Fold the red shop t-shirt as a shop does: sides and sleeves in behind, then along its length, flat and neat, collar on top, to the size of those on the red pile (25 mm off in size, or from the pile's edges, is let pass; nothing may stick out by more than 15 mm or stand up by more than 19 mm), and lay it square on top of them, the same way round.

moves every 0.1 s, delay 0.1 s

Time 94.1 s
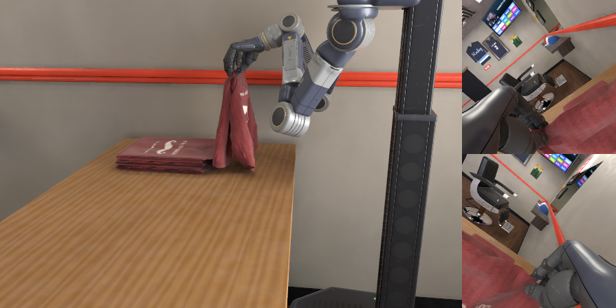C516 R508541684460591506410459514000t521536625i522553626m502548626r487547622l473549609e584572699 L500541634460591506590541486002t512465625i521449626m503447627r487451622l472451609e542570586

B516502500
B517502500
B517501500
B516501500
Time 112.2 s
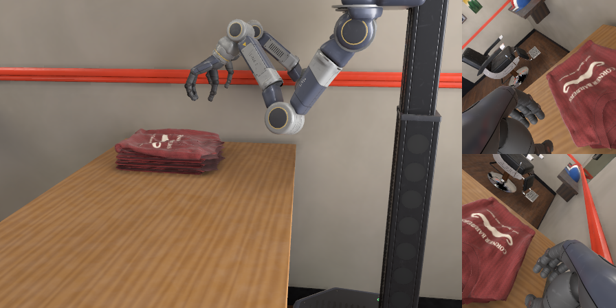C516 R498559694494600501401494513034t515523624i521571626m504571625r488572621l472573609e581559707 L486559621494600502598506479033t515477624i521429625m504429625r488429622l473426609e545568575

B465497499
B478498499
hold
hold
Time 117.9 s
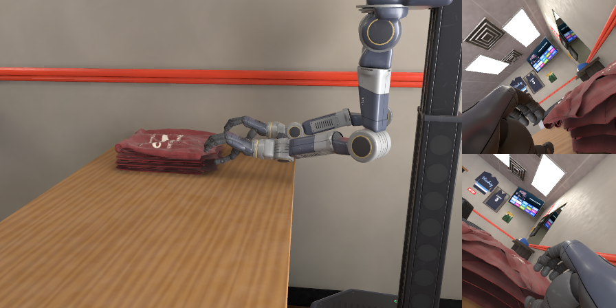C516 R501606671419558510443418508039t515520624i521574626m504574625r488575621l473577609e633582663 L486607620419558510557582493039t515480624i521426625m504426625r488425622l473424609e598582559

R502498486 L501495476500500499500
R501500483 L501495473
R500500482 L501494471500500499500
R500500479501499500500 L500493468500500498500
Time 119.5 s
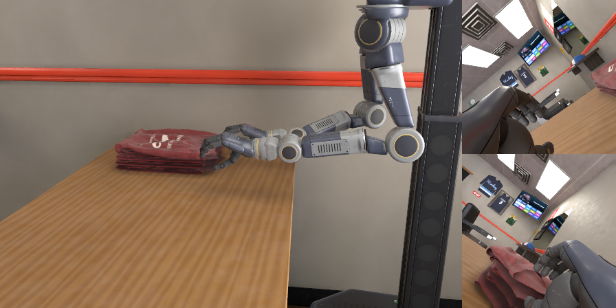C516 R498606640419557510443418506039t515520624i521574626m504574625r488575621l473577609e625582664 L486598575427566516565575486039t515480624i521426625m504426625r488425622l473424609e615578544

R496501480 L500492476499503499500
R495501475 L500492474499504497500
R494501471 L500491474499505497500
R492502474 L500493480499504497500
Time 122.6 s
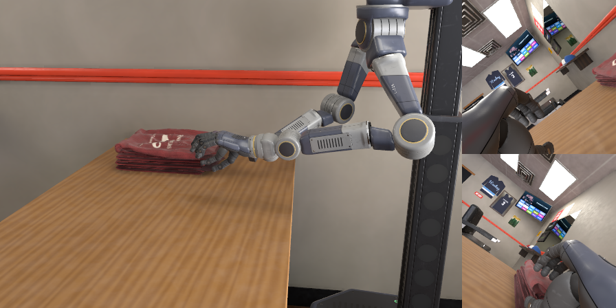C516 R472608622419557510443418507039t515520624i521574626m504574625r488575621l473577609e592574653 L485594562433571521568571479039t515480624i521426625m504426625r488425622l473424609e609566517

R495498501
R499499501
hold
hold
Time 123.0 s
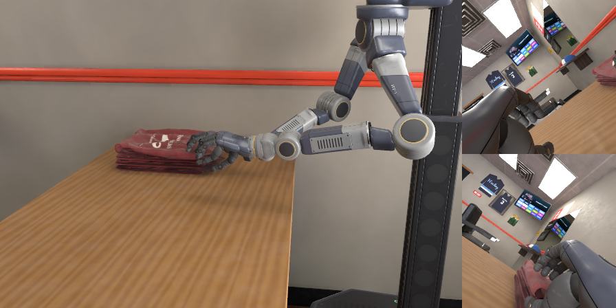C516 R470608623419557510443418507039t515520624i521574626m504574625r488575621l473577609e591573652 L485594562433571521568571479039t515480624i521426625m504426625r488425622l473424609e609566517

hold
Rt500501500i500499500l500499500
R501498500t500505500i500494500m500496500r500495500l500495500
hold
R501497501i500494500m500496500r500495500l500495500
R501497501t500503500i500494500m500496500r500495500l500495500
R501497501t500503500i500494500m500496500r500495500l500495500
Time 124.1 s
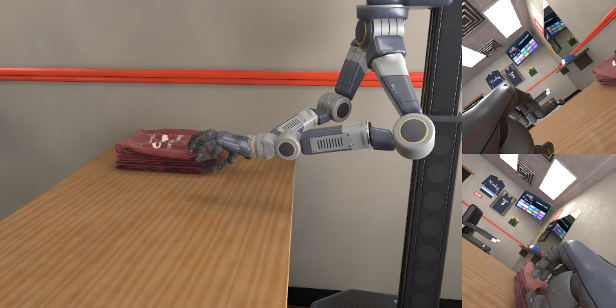C516 R470606623419557510443418507019t515528624i521560625m505565625r488563621l473565609e592573653 L485594562433571521568571479039t515480624i521426625m504426625r488425622l473424609e609566517

R502497502t500504500i500496500m499496500r500495500l500495500
R501497502t500504500i500495500m500496500r500495500l500495500
R502497502t500504500i500495500m500495500r500495500l500495500
R502496502t500504500i500495500m500495500r500495500l500495500
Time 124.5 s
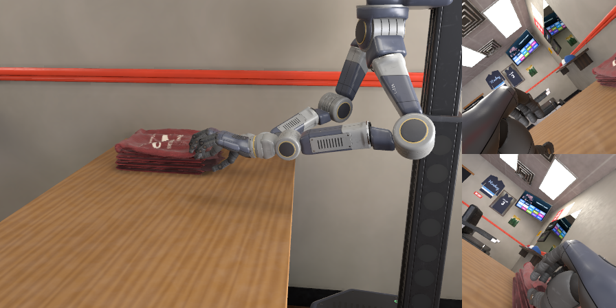C516 R470605623419558510443418507010t515533624i521555625m504560625r488556622l473558609e593574653 L485594562433571521568571479039t515480624i521426625m504426625r488425622l473424609e609566517

R502496502t500504500i500495499m500495500r500495500l500495500
R502497501t500505500i500495499m500495500r500495500l500495500
R502498501t500505500i500495499m500495500r500495500l500494500
R502498501t500506500m500495500r500496500
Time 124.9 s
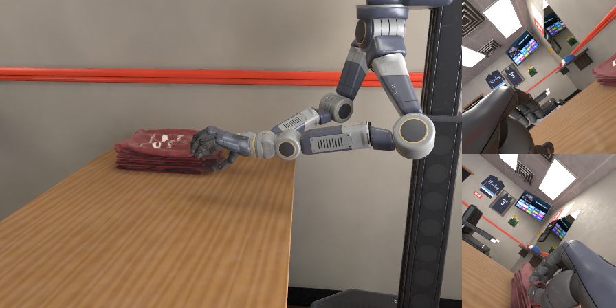C516 R471604623419558510443418507001t515536625i522551626m504553626r488550622l472551610e593574653 L485594562433571521568571479039t515480624i521426625m504426625r488425622l473424609e609566517

R502498502t500507500m500494500
Rt500505499i499497499m500498499
Rt502520493i498489496m501494497
Rt504533486i497482492m501490495
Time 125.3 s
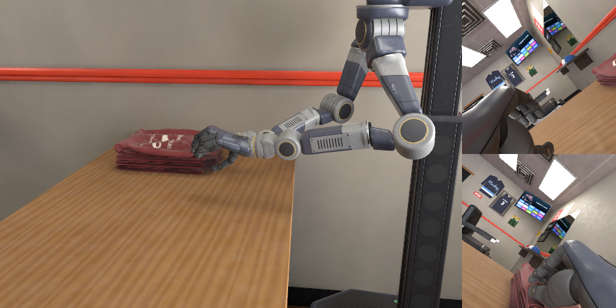C516 R471604624419557510443418507000t515536626i522551626m504552626r488547622l473549609e594575654 L485594562433571521568571479039t515480624i521426625m504426625r488425622l473424609e609566517

Rt505542478i496477488m501487493
hold
hold
Rt505538480
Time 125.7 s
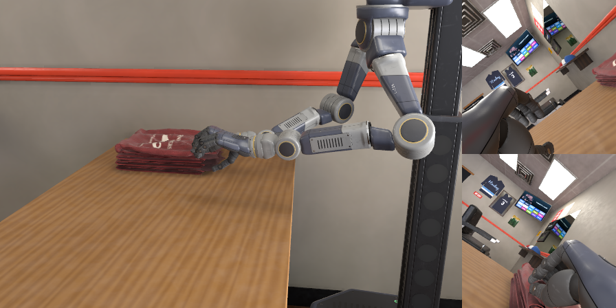C516 R471604624419557510443418507000t515540625i523551626m502549625r488547622l473549609e594575654 L485594562433571521568571479039t515480624i521426625m504426625r488425622l473424609e609566517

hold
R501497504500498501500
R500494509500496501500
R500492513500495501500
R500490514500494502500
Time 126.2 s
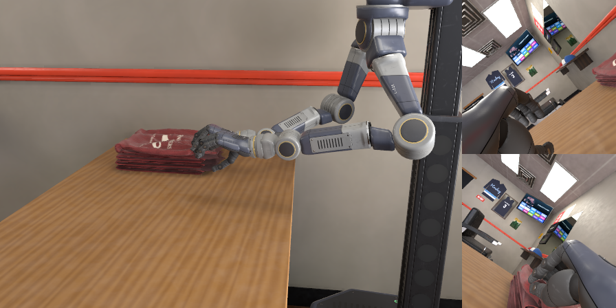C516 R471602627418557506444418504000t515541625i523551626m502549625r488547622l473549609e596576657 L485594562433571521568571479039t515480624i521426625m504426625r488425622l473424609e609566517

R499490516500492502500
R498489517500491502500
R498489519500491502500
R498488521500491503500
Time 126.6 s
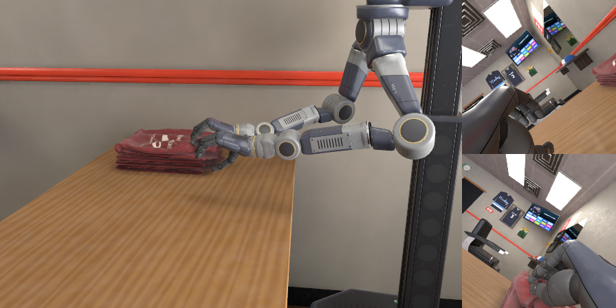C516 R469597633416554495446416497000t515541625i523551626m502549625r488547622l473549609e598577665 L485594562433571521568571479039t515480624i521426625m504426625r488425622l473424609e609566516

R499489522500494502500
R499489523
R498488524500499500500
R498487525
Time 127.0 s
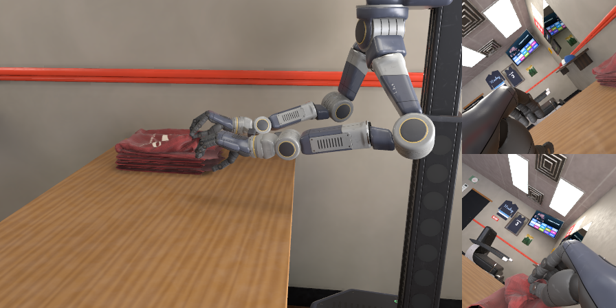C516 R468593643416553491447415493000t515541625i523551626m502549625r488547622l473549609e598576673 L485594562433571521568571479039t515480624i521426625m504426625r488425622l473424609e609566516

R497488526
R497488526
R496487525
R495486523
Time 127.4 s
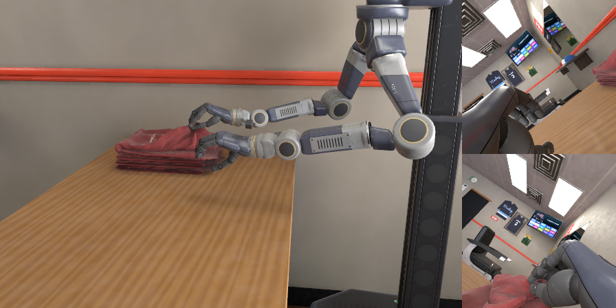C516 R466587656416553490447415493000t515541625i523551626m502549625r488547622l473549609e598575680 L485594562433571521568571479039t515480624i521426625m504426625r488425622l473424609e609566516

R492483521499500496500
R489481519499500490500
R485478518499500488500
R484478517499500489500
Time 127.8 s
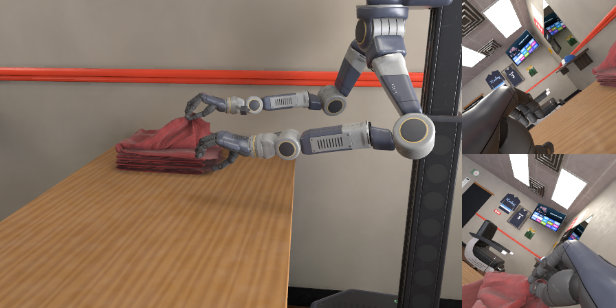C516 R461580663423563490438422494000t515541625i523551626m502549625r488547622l473548609e593572684 L485594562433571521568571479039t515480624i521426625m504426625r488425622l473424609e609566516

R484479515499500489500
R485481513499500489500e478486499
R489483510498500490500e479487497
R492486506498500490500e481486501
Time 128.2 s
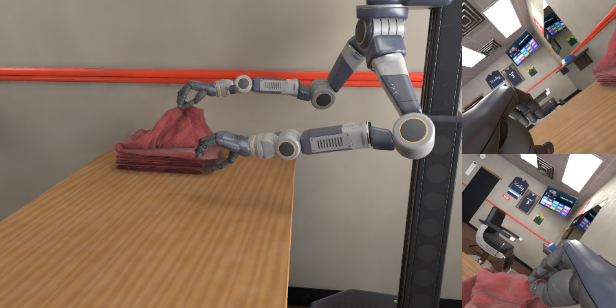C516 R455573668434574488426433496000t515541625i523551626m502549625r488547622l473548609e584566685 L485594562433571521568571479039t515480624i521426625m504426625r488425622l473424609e609566516

R494488506498500490500
R495490505497500490500
R496492504497500491500
R497494503498500491500
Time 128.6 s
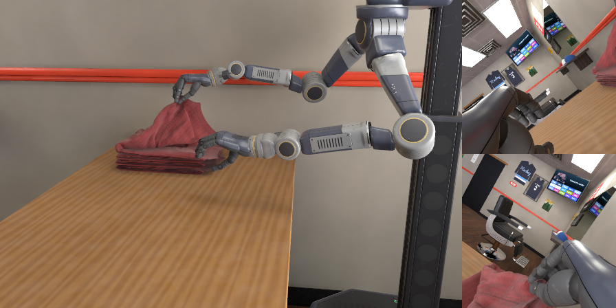C516 R452569670446583485416445498000t515541625i523551626m502549625r488547622l473548609e577559687 L485594562433571521568571479039t515480624i521426625m504426625r488425622l473424609e609566516

R498495502498500493500
R499495501498499494500
hold
R501498501500500499500
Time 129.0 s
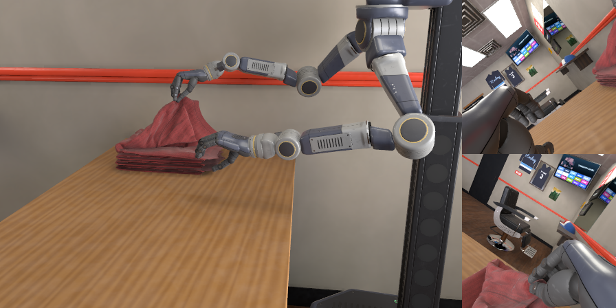C516 R452567671454587482412453498000t515541625i523551626m502549625r488547622l473548609e573555688 L485594562433571521568571479039t515480624i521426625m504426625r488425622l473424609e609566516

hold
hold
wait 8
L502501507
L503503515500499501500
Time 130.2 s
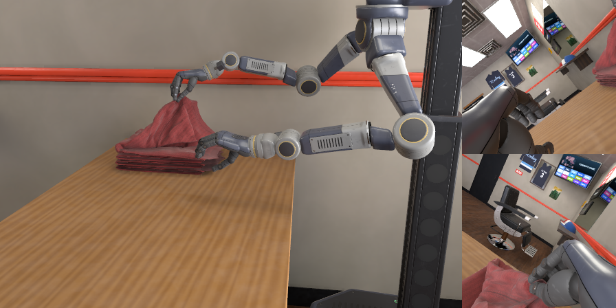C516 R452568671454587482412453499000t515541625i523551626m502549625r488547622l473548609e573555688 L485594562433571521568571479039t515480624i521426625m504426625r488425622l473424609e609567518

L503503521500498501500
L503504524500497501500
L504505527501497501500
L503505530501497501500
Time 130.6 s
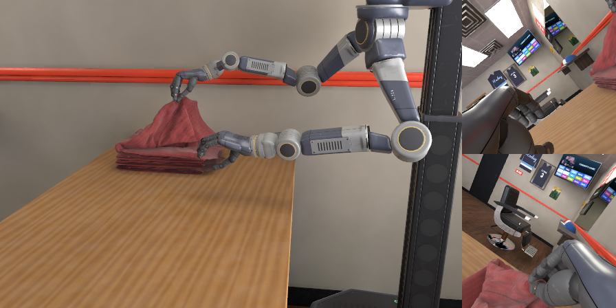C516 R452568671454587482412453499000t515541625i523551626m502549625r488547622l473548609e573555688 L486597573431570519567572482039t515480624i521426625m504426625r488425622l473424609e613575533

L502505530500497501500
L502505529500497501500
L502505528500497502500e501506531
L501504527500498502500
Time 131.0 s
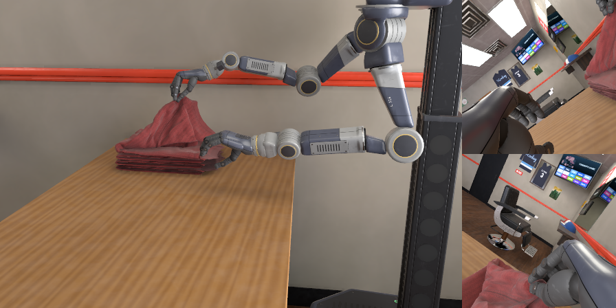C516 R452568671454587482412453499000t515541625i523551626m502549625r488547622l473548609e573555688 L487599585428568516566574486039t515480624i521426625m504426625r488425622l473424609e615580551

L501507531500497501500
L500507532500497501500
L501509534500498501500
L501509535500498501500
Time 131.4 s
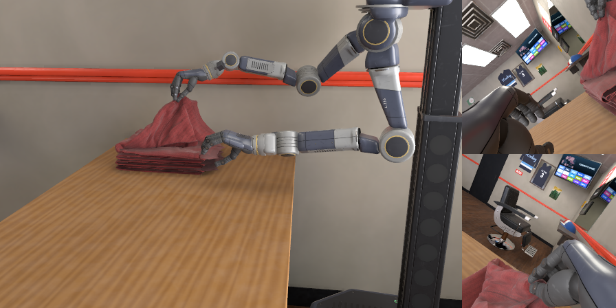C516 R452568671454587482412453499000t515541625i523551626m502549625r488547622l473548609e573555688 L486601597427567513566575488039t515480624i521426625m504426625r488425622l473424609e611581556

L499508535500498501500
L498508533500498501500
L498507530500499501500
L498506527500499501500
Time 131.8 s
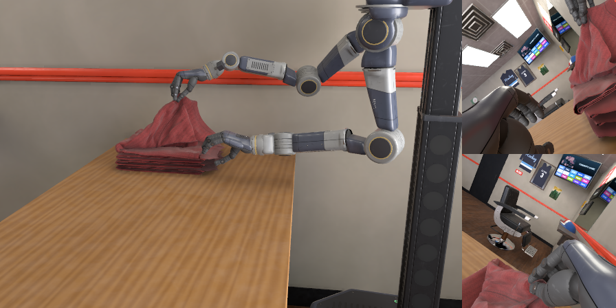C516 R452568671454587482412453499000t515541625i523551626m502549625r488547622l473548609e573555688 L485606614425565511565576490039t515480624i521426625m504426625r488425622l473424609e603582559

L498506525501499501500
L498505521501499501500
L498504516500499501500
L500502509
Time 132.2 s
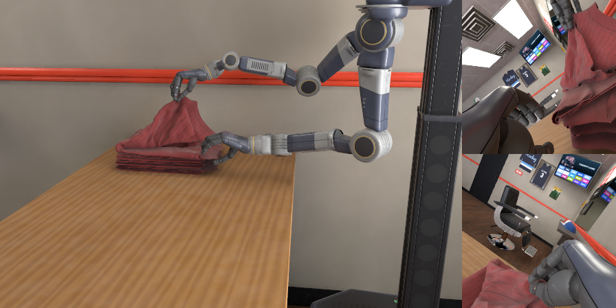C516 R452568671454587482412453499000t515541625i523551626m502549625r488547622l473548609e574555688 L484608623424564510564577492039t515480624i521426625m504426625r488425622l473424609e596582563

L501500503
hold
hold
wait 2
L500499499
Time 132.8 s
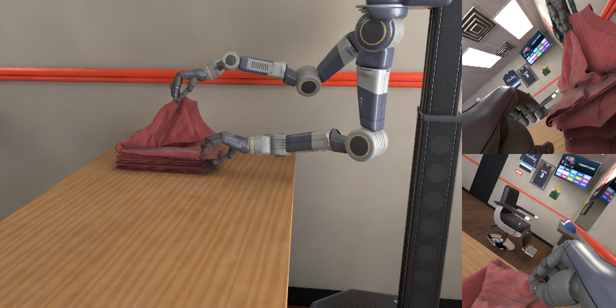C516 R452568671454587482412453499000t515541625i523551626m502549625r488547622l473548609e574555688 L484609624424564510564577492039t515480624i521426625m504426625r488425622l473424609e595582563

L500499498
hold
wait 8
L498500501
L494501501
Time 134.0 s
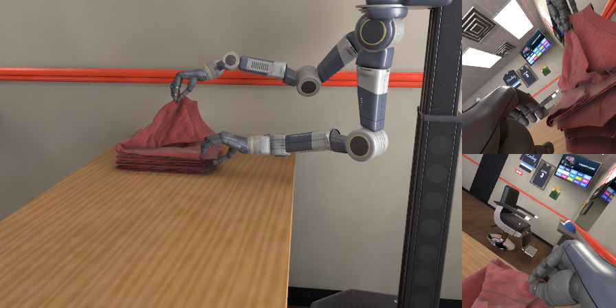C516 R452568671454587482412453499000t515541625i523551626m502549625r488547622l473548609e574555688 L483609624424564510564577492039t515480624i521426625m504426625r488425622l473424609e595582563

L491502502
L489502502
L487501503
L486500502
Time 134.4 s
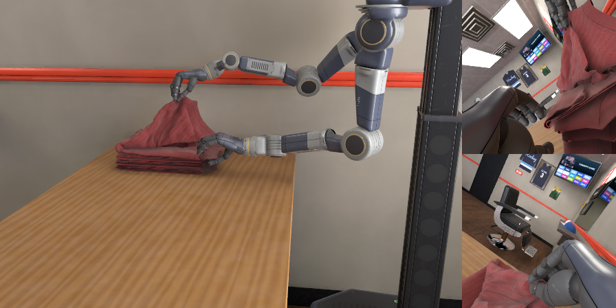C516 R452568671454587482412453499000t515541625i523551626m502549625r488547622l473548609e574555688 L479610625424564510564577492039t515480624i521426625m504426625r488425622l473424609e591582566

L486500502
L486499502
L486498502
L488499501
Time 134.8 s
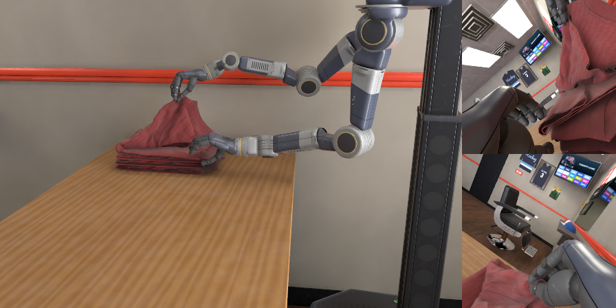C516 R452568671454587482412453499000t515541625i523551626m502549625r488547622l473548609e574555688 L472610626424564510564577492039t515480624i521426625m504426625r488425622l473424609e586581569

L490499501
L493499502
L496499501
hold
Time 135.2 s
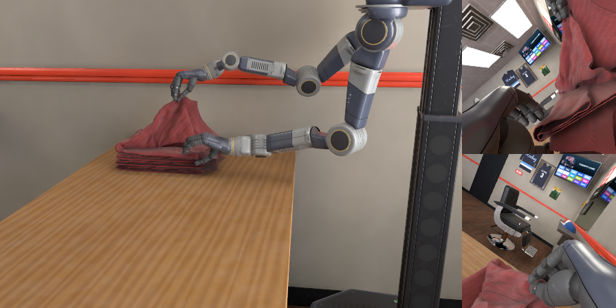C516 R452568671454587482412453499000t515541625i523551626m502549625r488547622l473548609e574555688 L468610627424564510564577492040t514481624i521426625m504426625r488425622l473424609e583580570

Lt501500501
hold
Lt501495500i500504500m500504500r500505500l500503500
Lt501493500m500505500r500506500l500504500
L501498500i500504500m500505500r500506500
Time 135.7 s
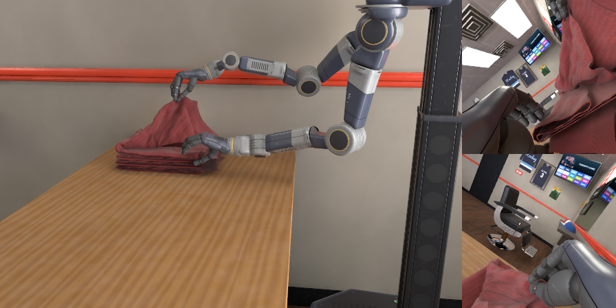C516 R452568671454587482412453499000t515541625i523551626m502549625r488547622l473548609e574555688 L468610627424564510564577492034t515478625i521429625m504429625r488429622l473426609e583580570

L501498500500499500500t500495500i500504500m500505500r500506500l500504500
L501497500t500495500i500504500m500505500r500506500l500504500
L501497500t500495500i500504500m500505500r500506500l500505500
L501497500t500495500i500504500m500505500r500506500l500505500
